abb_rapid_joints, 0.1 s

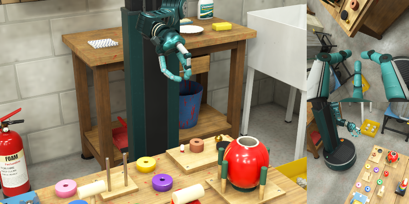R joints 44 -18 114 74 -61 104, 416 -81 141, 62 17 -77, -74 -20 -64, 24, tips 0 -26 151, 15 9 150, -15 9 150. Torso joints 778. Base. Camera 1518 -576 604, -86 30 -42, 34 94 -2
MoveAbsJ [43.6,-17.5,114.5,74.4,-60.9,104.0], vmax, fine, tool0;
g_MoveTo 23.5;
Set_thumb [0.0,-25.9,150.5];
Set_index [14.8,8.6,150.0];
Set_middle [-14.8,8.6,150.0];
Set_torso [777.6];
Set_base [0.0,0.0,0.0];

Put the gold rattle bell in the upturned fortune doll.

MoveAbsJ [43.7,-17.5,114.5,74.3,-61.1,104.1], vmax, fine, tool0;
g_MoveTo 30.5;
Set_thumb [0.0,-24.3,152.4];
Set_index [20.3,11.3,152.2];
Set_middle [-20.3,11.3,152.2];
